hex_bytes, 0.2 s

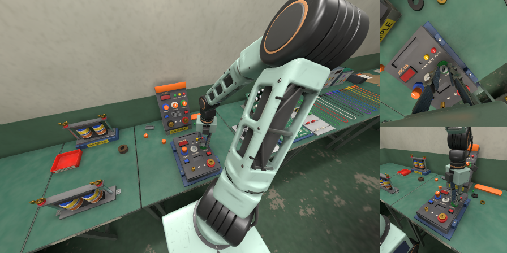R 77 588 436, -1 100 -1, 99 1 -12, 24. Base. Camera 681, 0 72 69, 100 0 0

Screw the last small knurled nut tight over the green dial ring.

7F880B8027F380CD3EE39800800800
